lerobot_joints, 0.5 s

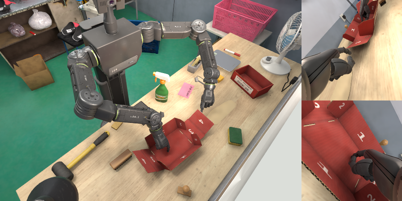R joints 99 23 -124 93 63 -55 77, 561 -94 19, -14 -14 -98, 98 9 -15, 0, tips 28 66 79, 24 90 103, 5 34 53, -9 31 49, -19 31 46. L joints 91 63 -114 94 120 -26 -41, 550 256 46, 10 -12 -99, -65 75 -16, 0, tips 27 -65 80, 29 -99 96, 4 -34 54, -8 -32 50, -18 -32 46. Torso joints 767. Base. Camera 838 -387 919, -47 39 -79, 63 77 0
{"right_j1.pos": 98.7, "right_j2.pos": 22.9, "right_j3.pos": -124.2, "right_j4.pos": 93.0, "right_j5.pos": 63.0, "right_j6.pos": -55.1, "right_j7.pos": 76.8, "right_grip.pos": 0, "right_thumb_x.pos": 27.8, "right_thumb_y.pos": 65.8, "right_thumb_z.pos": 79.2, "right_index_x.pos": 24.2, "right_index_y.pos": 90.1, "right_index_z.pos": 103.0, "right_middle_x.pos": 4.8, "right_middle_y.pos": 34.1, "right_middle_z.pos": 53.4, "right_ring_x.pos": -8.5, "right_ring_y.pos": 31.4, "right_ring_z.pos": 49.3, "right_little_x.pos": -18.7, "right_little_y.pos": 31.5, "right_little_z.pos": 45.8, "left_j1.pos": 91.2, "left_j2.pos": 62.7, "left_j3.pos": -113.9, "left_j4.pos": 93.7, "left_j5.pos": 119.7, "left_j6.pos": -25.8, "left_j7.pos": -40.8, "left_grip.pos": 0, "left_thumb_x.pos": 27.4, "left_thumb_y.pos": -65.2, "left_thumb_z.pos": 79.6, "left_index_x.pos": 28.5, "left_index_y.pos": -99.4, "left_index_z.pos": 95.8, "left_middle_x.pos": 4.2, "left_middle_y.pos": -33.9, "left_middle_z.pos": 54.1, "left_ring_x.pos": -8.2, "left_ring_y.pos": -31.8, "left_ring_z.pos": 49.6, "left_little_x.pos": -18.3, "left_little_y.pos": -31.7, "left_little_z.pos": 45.7, "t1.pos": 766.6, "forward.pos": 0.0, "left.pos": 0.0, "turn_left.pos": 0.0}

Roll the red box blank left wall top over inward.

{"right_j1.pos": 97.4, "right_j2.pos": 21.5, "right_j3.pos": -124.5, "right_j4.pos": 90.1, "right_j5.pos": 67.4, "right_j6.pos": -54.8, "right_j7.pos": 72.2, "right_grip.pos": 0, "right_thumb_x.pos": 27.8, "right_thumb_y.pos": 65.6, "right_thumb_z.pos": 80.1, "right_index_x.pos": 28.7, "right_index_y.pos": 75.6, "right_index_z.pos": 106.3, "right_middle_x.pos": 4.8, "right_middle_y.pos": 34.1, "right_middle_z.pos": 53.9, "right_ring_x.pos": -8.6, "right_ring_y.pos": 31.6, "right_ring_z.pos": 49.5, "right_little_x.pos": -18.3, "right_little_y.pos": 31.6, "right_little_z.pos": 45.9, "left_j1.pos": 89.5, "left_j2.pos": 59.7, "left_j3.pos": -109.2, "left_j4.pos": 89.0, "left_j5.pos": 124.7, "left_j6.pos": -31.7, "left_j7.pos": -47.9, "left_grip.pos": 0, "left_thumb_x.pos": 27.3, "left_thumb_y.pos": -65.2, "left_thumb_z.pos": 79.6, "left_index_x.pos": 23.1, "left_index_y.pos": -95.4, "left_index_z.pos": 99.1, "left_middle_x.pos": 4.2, "left_middle_y.pos": -33.5, "left_middle_z.pos": 54.4, "left_ring_x.pos": -8.3, "left_ring_y.pos": -31.9, "left_ring_z.pos": 49.5, "left_little_x.pos": -17.8, "left_little_y.pos": -32.0, "left_little_z.pos": 45.9, "t1.pos": 765.6, "forward.pos": 0.0, "left.pos": 0.0, "turn_left.pos": 0.0}
